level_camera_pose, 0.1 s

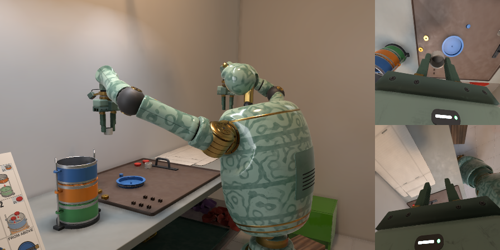R 222 154 1765, 1 100 0, 76 -1 -65, 36. L -321 203 1289, 0 100 0, 63 1 77, 34. Base. Camera 462, 0 14 99, 100 -1 0
R556538691501600500576499435036 L420551572500600500563501577034 B500500500

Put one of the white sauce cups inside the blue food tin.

R555539691 L420549571500600500565501576033
